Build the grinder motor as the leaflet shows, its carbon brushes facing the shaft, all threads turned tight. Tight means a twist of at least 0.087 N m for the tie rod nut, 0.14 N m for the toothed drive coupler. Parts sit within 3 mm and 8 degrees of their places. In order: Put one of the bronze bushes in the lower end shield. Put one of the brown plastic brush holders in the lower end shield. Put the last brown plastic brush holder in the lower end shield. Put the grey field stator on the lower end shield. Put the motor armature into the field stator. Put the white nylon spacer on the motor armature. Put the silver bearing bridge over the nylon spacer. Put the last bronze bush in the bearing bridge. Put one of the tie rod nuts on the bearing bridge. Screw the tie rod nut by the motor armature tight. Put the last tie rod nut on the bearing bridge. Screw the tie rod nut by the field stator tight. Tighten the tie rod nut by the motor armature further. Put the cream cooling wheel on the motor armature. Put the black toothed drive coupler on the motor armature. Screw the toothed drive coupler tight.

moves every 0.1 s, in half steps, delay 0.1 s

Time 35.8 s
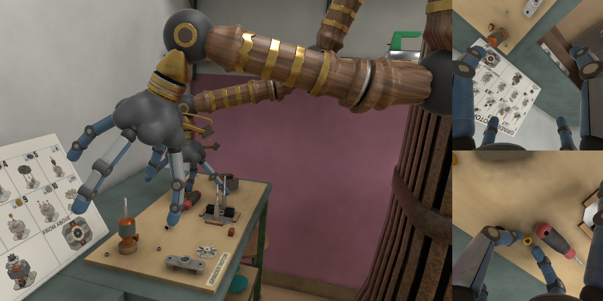C516 R471606503500600500467500405029t500475678i646500657m500524679r354500657e567497495 L456553385458591502587541473195t500610679i610500679m500390679r390500679e590502378

R502510500
R504506500
Rt500500501
Rt500499501
Rm499501501
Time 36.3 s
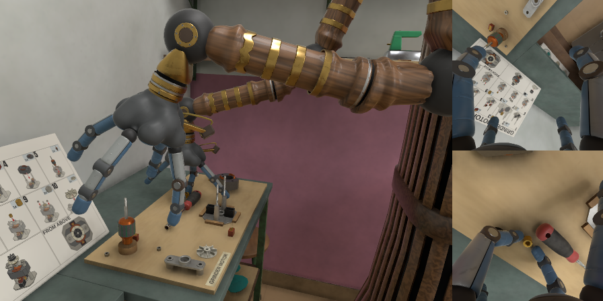C516 R470607503500600501467501405028t500476678i646500657m501524678r354500657e567497495 L456553385458591502587541473195t500610679i610500679m500390679r390500679e590502378

R504506500m499501501
Rt500502501m499499501
R504500500t500504501m499496501
R504494500t500505500
R504494500t500506500m500494500
Rt500506500m500494500
Rt500505500m500494500
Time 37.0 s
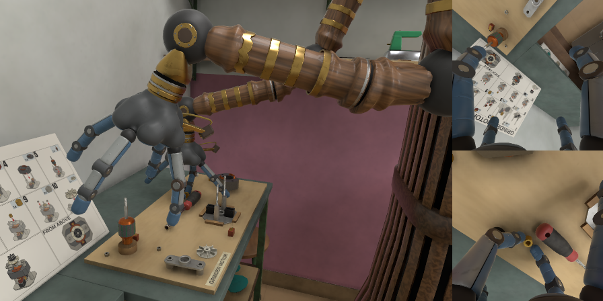C516 R471606503500600500467500405017t500482679i646500657m500519679r354500657e567497495 L456553385458591502587541473195t500610679i610500679m500390679r390500679e590502378

Rt500504499m500496499
Rt500504497i499500501m500494496r501500501
Rt500507495i493500506m500489493r507500506
R502498500t500509494m500485491
Rt500509495i492500506m500486492r508500506
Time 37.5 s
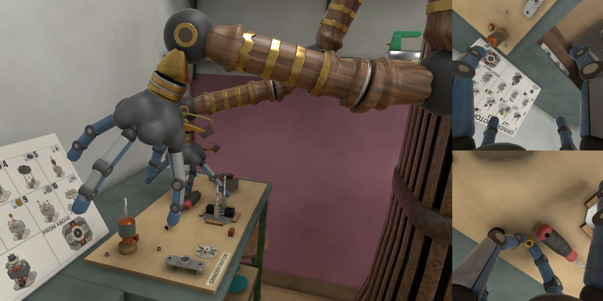C516 R471606503500600500467500405012t500485679i642500661m500516679r358500661e568497495 L456553385458591502587541473195t500610679i610500679m500390679r390500679e590502378

Ri492500506r508500506
Ri492500506r508500506 Li506500498r494500498
Ri492500505r508500505 Li516500493r484500493
Ri492500505r508500505 Li525500487r475500487
Ri492500505r508500505 Li527500483r473500483
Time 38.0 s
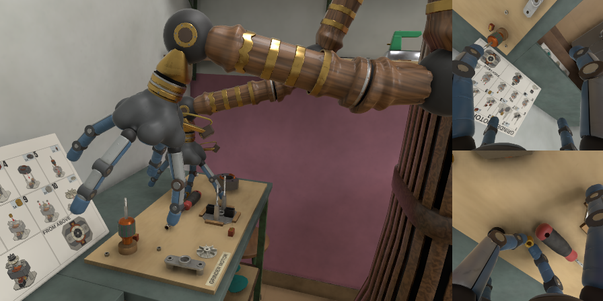C516 R471606503500600500467500405011t500485678i630500670m500516679r370500670e568497495 L456553385458591502587541473195t500610679i621500675m500390679r379500675e590502378

Ri492500505r508500505 Li519500487r481500487
Ri492500504r508500504 Li512500491r488500491
hold
Ri496500502r504500502
R502496500i496500502r504500502 Lt500497500m500503500
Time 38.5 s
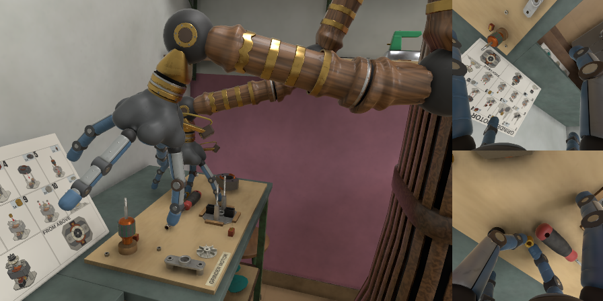C516 R471606503500600500467500405011t500485678i619500676m500516679r381500676e568497495 L456553385458591502587541473195t500610679i645500659m500390679r355500659e590502378

R502482500500498500500 Lt500491500m500508500
R504466498500496500500t500509495m500486492 Lt500488500m500512500
R513454489500490500500i499500500r501500500 Lt500490500m500511500
R526450478500484500500 Lt500493500m500511500
R541448461500478500500 Lt500495500m500511500
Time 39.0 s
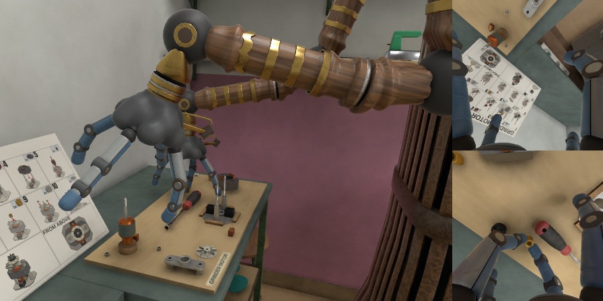C516 R472598501500600500473500404011t500485678i615500677m500516678r385500677e574499495 L456553385458591502587541473172t500596679i645500659m500404679r355500659e590502378

R554446447500474500500 Lt500495500m500511500
R562452440500470500500 Lt500494500m500511500
R566458436498470498500 Lt500492500m500511500
R567462432498470498500 Lt500492500m500511500
R567468432500470498500 Lt500492500m500511500
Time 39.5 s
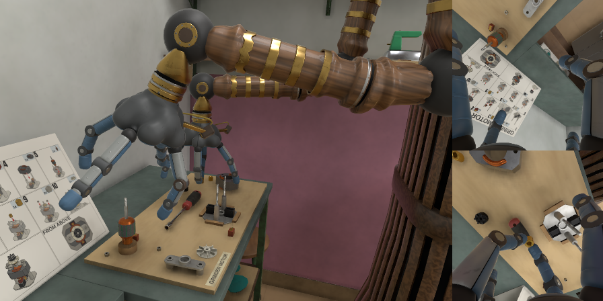C516 R489584484499600500501500400011t500485678i615500677m500516678r385500677e593503493 L456553385458591502587541473142t500585679i645500659m500423679r355500659e590502378

R566476434500468498500 Lt500492500m500512500
R560488440498468498500 Lt500492500m500512500
R539526462498476498500 Lt500492500m500512500
R517562485500488498500 Lt500492500m500512500
R504574496 Lt500490500m500512500
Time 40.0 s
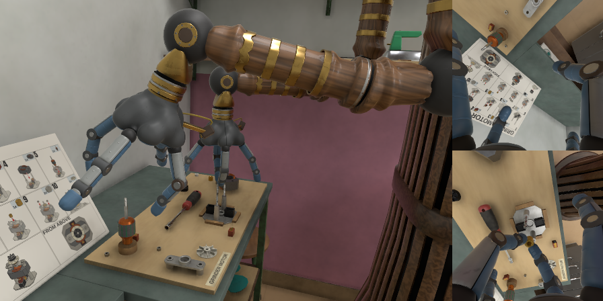C516 R500585472500600500523501403011t500485678i615500677m500516678r385500677e601503492 L457553385458591502587541473114t500573679i645500659m500439679r355500659e590502378

R502566500 Lt500489500m500513500
R502552502 Lt500488500m500513500
R504538500 Lt500488500m500513500
R504520500 Lt500487500m500513500
R504506500 Lt500487500m500513500
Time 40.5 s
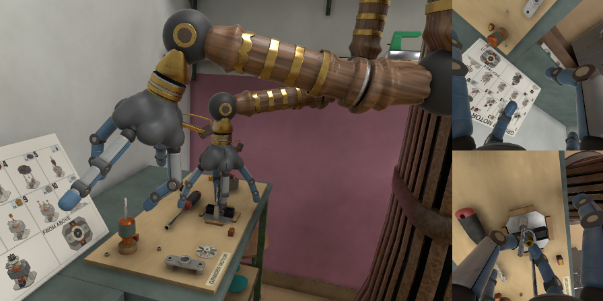C516 R500601472501600501524500403011t500485678i615500677m500516678r385500677e599503492 L456553385458591502587541473076t500555679i645500659m500459679r355500659e590502378

Lt500487499m500513499
Lt500487499m500512499
Lt500487500m500506500
Lt500489500m500504500
R502500502 Lt500488500
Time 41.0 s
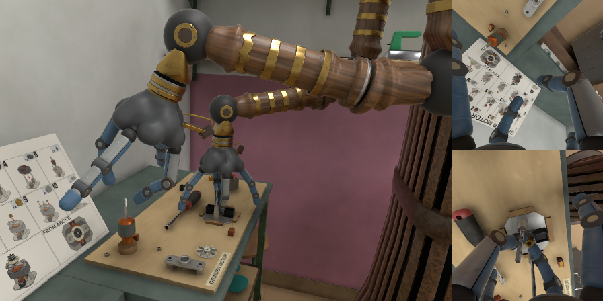C516 R500601472500600500524500403011t500485678i615500677m500516678r385500677e599503492 L456553385458591502587541473039t500533679i645500659m500474679r355500659e590502378

R498504502 Lt500498499i501500499m500506498r499500499
R496508502 Lt500497498i498500502m500510496r502500502
R498510502 Lt500499500i501500499m500501500r499500499
R500512500 Lt500495499i501500499m500502499r499500499
R498514500 Lt500492497i498500502m500506496r502500502
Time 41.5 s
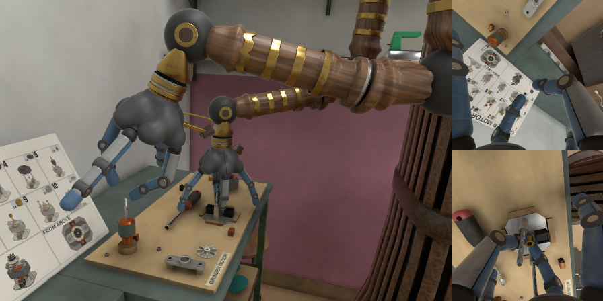C516 R500602472500600501524501403010t500487677i615500677m501517679r385500677e598503492 L457552385458591502587541473025t500526678i643500660m500481677r357500660e590502378

R496512500 Lt500501501i503500497m500496501r497500497
R496508502t500505498m499483491 Lt500502502m500494503
R496508502
Li505500496r495500496
Rt500503499m501482490
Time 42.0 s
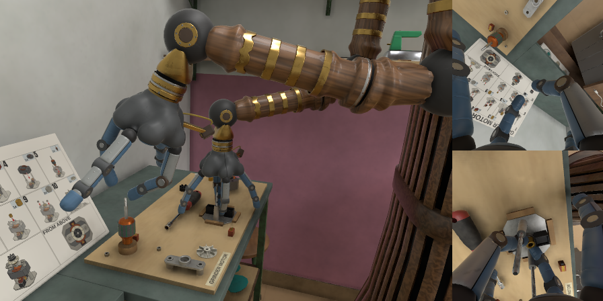C516 R500604472500600501523501403009t500489676i615500677m499518679r385500677e598503492 L457553385458591502587541473027t500524679i643500661m500477679r357500661e589502378

Li502500498m500499500r498500498
hold
R496504502
R498498500498502500500
R498492500
R498484500m501481489
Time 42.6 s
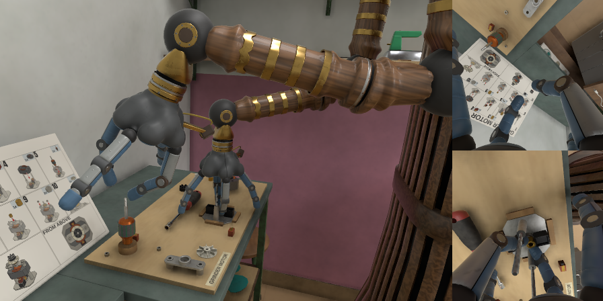C516 R500604472500600500522500403010t500488677i615500677m500517679r385500677e598503492 L456553385458591502587541473028t500524679i646500658m500476679r354500658e589502378

R500474502500500502500
R502452502
R504432500t500508495m500485491
R502412498t500506496m499497498
R500406506m499497499
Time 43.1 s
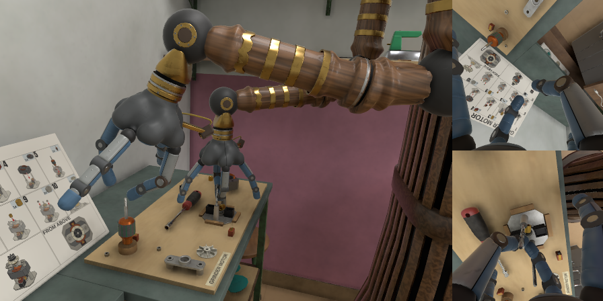C516 R500591472499600500522500402000t500490676i615500677m501505672r385500677e602503492 L456553385458591502587541473028t500524679i646500658m500476679r354500658e590502378

R488426531500502498500t500500503i531500480m499506507r469500480
R476460559
R467504576500502498500t500502502i523500484m500503505r477500484
R465542582t500505500m500496501
R472560564500502500500t500503498i501500499m500495497r499500499
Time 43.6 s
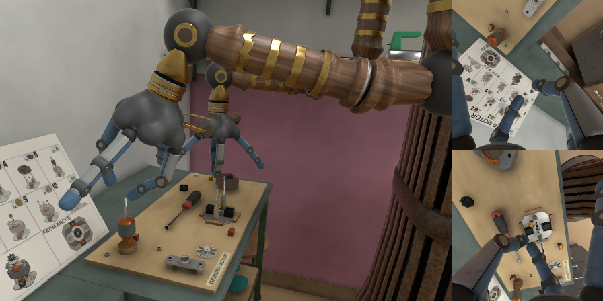C516 R494581485500600500521500402000t500491679i645500658m500510680r355500658e597503493 L456553385458591502587541473028t500524679i646500658m500476679r354500658e590502378

R488538531t500507496i495500504m500489494r505500504
R499510508t500508496i492500506m500488493r508500506
Rt500504499i492500506m500494498r508500506
Ri492500506r508500506
Rt500503498m500495497
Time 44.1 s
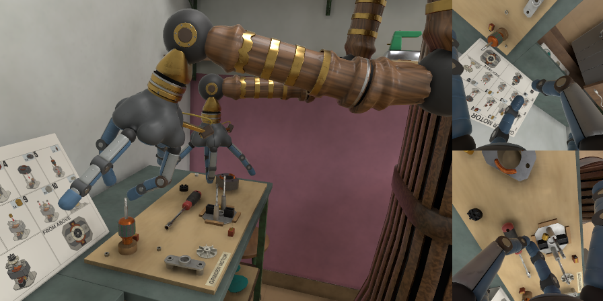C516 R491588491500600500520500402000t500493679i637500664m500508680r363500664e595503494 L456553385458591502587541473028t500524679i646500658m500476679r354500658e590502378

Ri495500504r505500504
hold
R502490500500498500500t500503498i499500501r501500501
R506460494500492500500t500498499i504500497m500501498r496500497
R509432489500484500500t500490500i510500492m500509500r490500492
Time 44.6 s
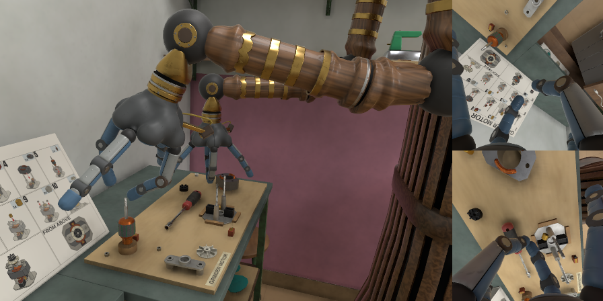C516 R491586491500600500521500402000t500492679i632500668m500508679r368500668e596503493 L456553385458591502587541473028t500524679i646500658m500476679r354500658e590502378

R516430477500476500500t500483502i513500490m500514500r487500490
R520444467500468500500t500488500i510500492r490500492
R523472461500464498500
R521500459500464498500t500500499
R518532465500466500500
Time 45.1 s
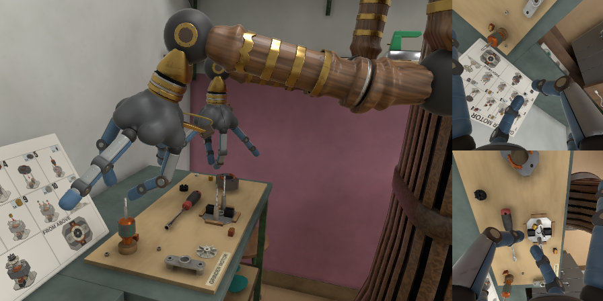C516 R496573483500600500547500412025t500477678i646500658m500522679r354500658e600503493 L456553385458591502587541473028t500524679i646500658m500476679r354500658e590502378

R516558473500470500500m500499500
R511578485498482500500m500499500
R506584496498494500500
R504576500
R502556500
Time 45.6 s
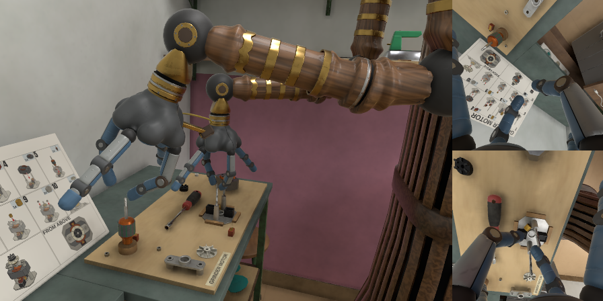C516 R498591478501600500562499422024t500478679i646500657m500522679r354500657e599503493 L456553385458591502587541473028t500524679i646500658m500476679r354500658e590502378

R502528500
R504508502
hold
hold
Rt500503500m500498500
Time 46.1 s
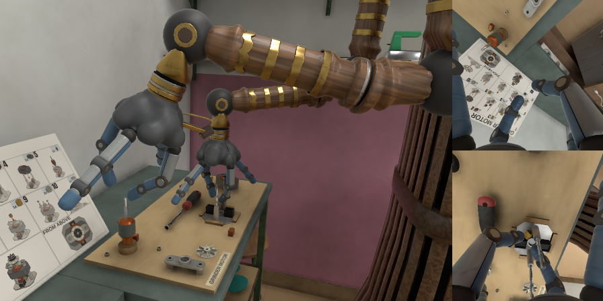C516 R498597478500600500562499421024t500478679i646500657m500522679r354500657e599503493 L456553385458591502587541473028t500524679i646500658m500476679r354500658e590502378

hold
hold
hold
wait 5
R502512498500496500500
R502524498500492500500
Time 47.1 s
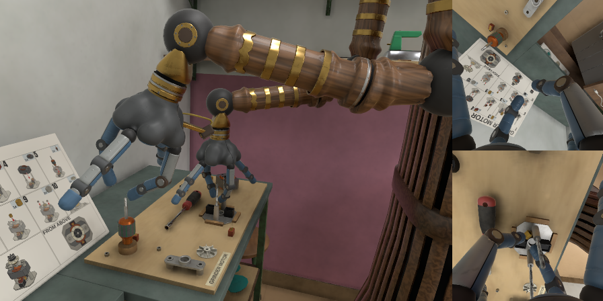C516 R498597478500600500562500422019t500481679i646500657m500520679r354500657e598503493 L456553385458591502587541473028t500524679i646500658m500476679r354500658e590502378

R504526500
R504522500
R504518500
R500510500
R498504504
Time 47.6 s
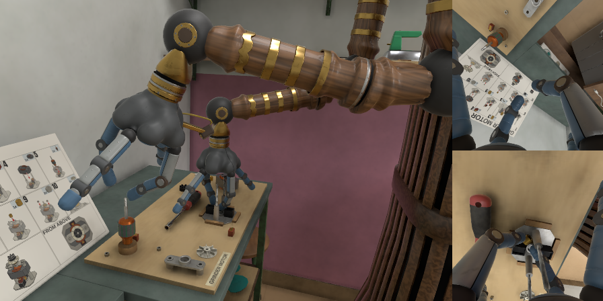C516 R498604478501600500564499424019t500481679i646500657m500519678r354500657e597503492 L456553385458591502587541473028t500524679i646500658m500476679r354500658e590502378

R497502508m501502501
R495502508m501503502
R495502510
R495504510
R495508510
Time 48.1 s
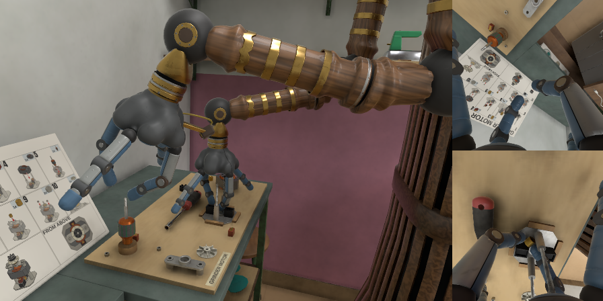C516 R497604480501600499565499424023t500481679i646500657m500523680r354500657e595503493 L457553385458591502587541473028t500524679i646500658m500476679r354500658e590502378

R495512512
R495514512
R497516512m500496499
R497518512504500502500
Rm500497499
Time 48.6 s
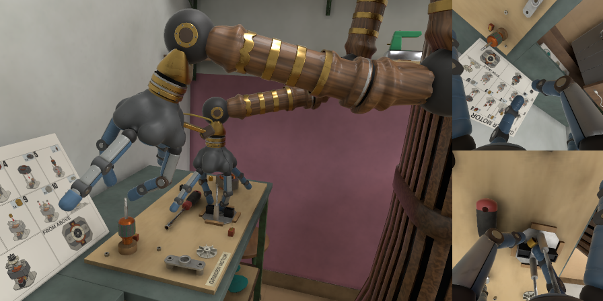C516 R496604480502600498565497424027t500481679i646500657m501527681r354500657e593503493 L457553385458591502587541473028t500524679i646500658m500476679r354500658e589502378

R499520510
hold
hold
R499514512
R499512514m500497500
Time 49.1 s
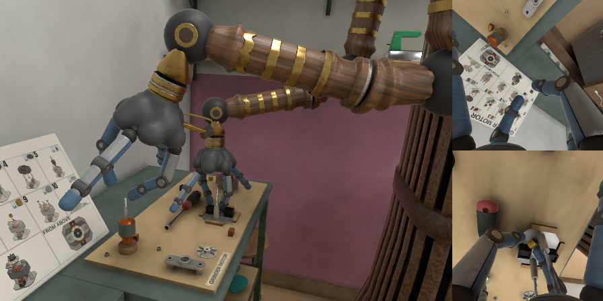C516 R496604481502600497565497424029t500481679i646500657m501529680r354500657e593503493 L457553385458591502587541473028t500524679i646500658m500476679r354500658e589502378

R499508512
R499506510 L502498502
R501506508
R502504506
R502502506m501496499
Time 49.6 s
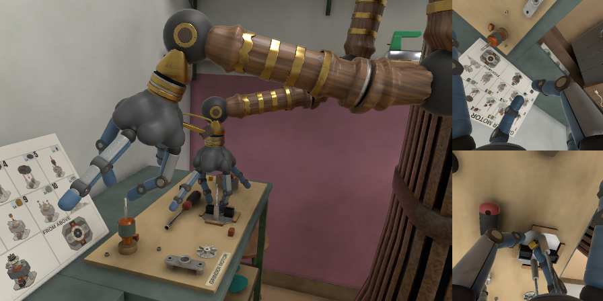C516 R495604482501600499565498424028t500481679i646500657m501528681r354500657e594503493 L456553385458591502587541473028t500524679i646500658m500476679r354500658e589502378

R502496502
R502494502
R502494502
R500496504
R498496506
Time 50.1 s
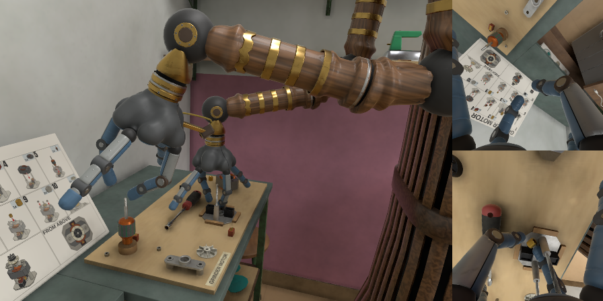C516 R495603483500600500565500424028t500481679i646500657m501528681r354500657e594503493 L456552385458591502587541473028t500524679i646500658m500476679r354500658e590502378

R496496506
R496496506
R495498508
R497498508
R498498506
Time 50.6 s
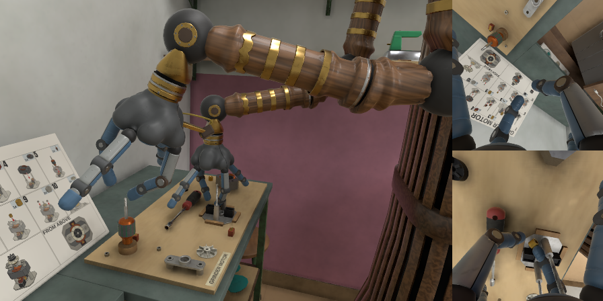C516 R493603485500600500565500424028t500481679i646500657m501528681r354500657e593503493 L456553385458591502587541473028t500524679i646500658m500476679r354500658e590502378

R498498504
R498498504
hold
R500498502
Rm500499500
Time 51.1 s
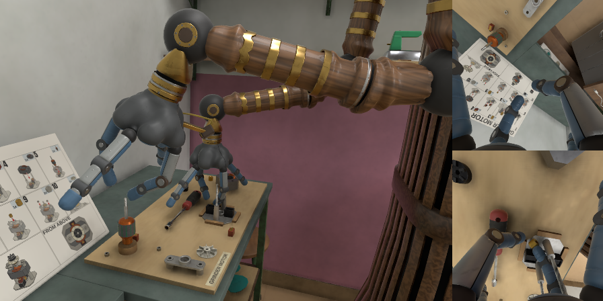C516 R492602485500600500565500424028t500481679i646500657m501528681r354500657e592503493 L456553385458591502587541473028t500524679i646500658m500476679r354500658e590502378

R502496500
R504492500
R504490498
R504492498
R504494498
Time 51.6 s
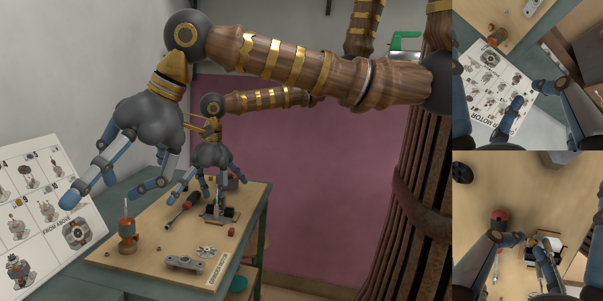C516 R493601485500600500565500424027t500481679i646500657m501527681r354500657e593503493 L456553385458591502587541473028t500524679i646500658m500476679r354500658e590502378

hold
hold
hold
Rt500497500m499496498
hold
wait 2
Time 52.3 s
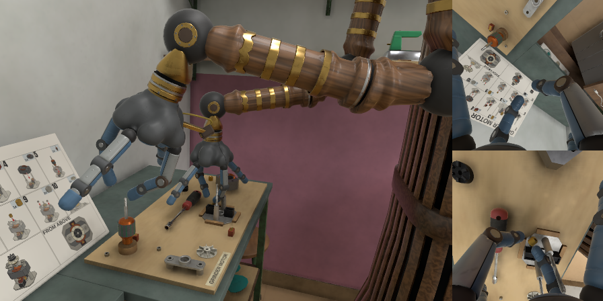C516 R493600485500600500565500424026t500478679i646500657m500523679r354500657e593503493 L456553385458591502587541473028t500524679i646500658m500476679r354500658e590502378

Rm500499500
Rm500499500
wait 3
R511500487500502500500
R520502477500504500500
R517504483
R508506495
R502514500
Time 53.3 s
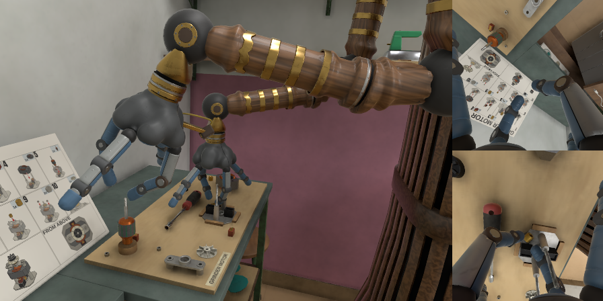C516 R495601482500600500563500423025t500478679i646500657m500523679r354500657e595503493 L456553385458591502587541473028t500524679i646500658m500476679r354500658e590502378

R500520500
R502518500
R502512500m499500500
R502508500m498500500
R502504500m497499500
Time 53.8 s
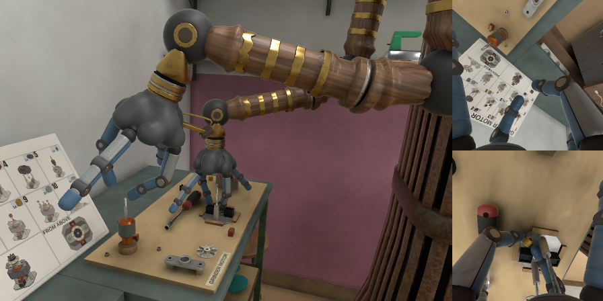C516 R495606482501600500563499423025t500478679i646500657m501522679r354500657e593503493 L456553385458591502587541473028t500524679i646500658m500476679r354500658e590502378

R502502500
Rm496501500
Rm497502501
Rm497504501
Rt500505500m499503501
Rt500506499m500497500
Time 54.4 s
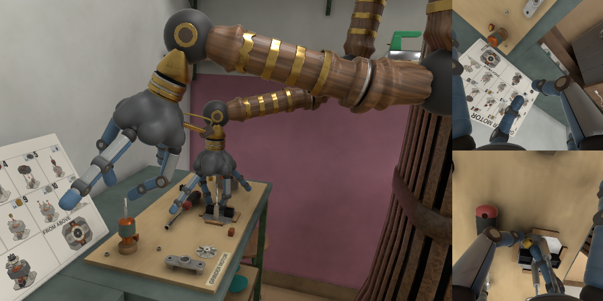C516 R495606482501600500563499423023t500479679i646500657m500522678r354500657e593503493 L456553385458591502587541473028t500524679i646500658m500476679r354500658e590502378

Rt500506499m500495498
Rt500506499
Rt500506499
Rt500506499m500497499
Rt500506499
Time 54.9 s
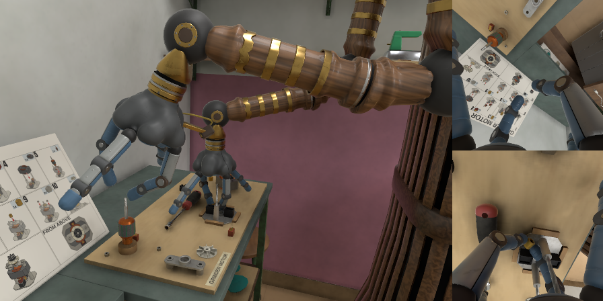C516 R495606482500600500563500423013t500487678i646500657m501520678r354500657e593503493 L456553385458591502587541473028t500524679i646500658m500476679r354500658e590502378

Rt500506499
Rt500508497m499495498
hold
hold
Rm499493497
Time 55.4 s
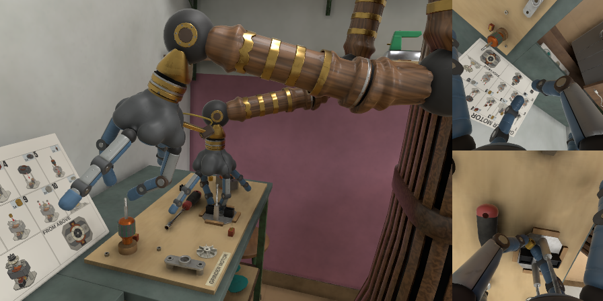C516 R495606482500600500563500423012t500489679i646500657m501521679r354500657e593503493 L456553385458591502587541473028t500524679i646500658m500476679r354500658e590502378

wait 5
R502500500
R502498502
R502494502
R500490502
R498486502
R500482504
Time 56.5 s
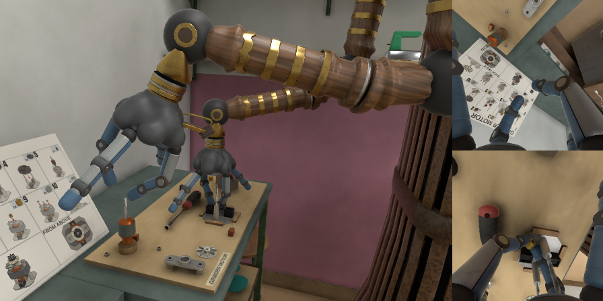C516 R495604482500600500563500423012t500490679i646500657m501522679r354500657e594503493 L456553385458591502587541473028t500524679i646500658m500476679r354500658e590502378

hold
hold
hold
hold
R500484502
R500470504
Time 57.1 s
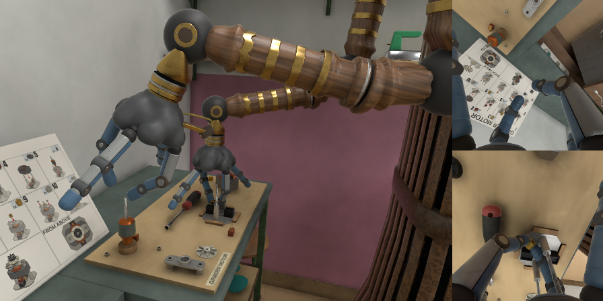C516 R495602483500600500563500423012t500490679i646500657m500522679r354500657e594503493 L456553385458591502587541473028t500524679i646500658m500476679r354500658e590502378

R500460504
R500456504
R498448504
R498442504
R498440504
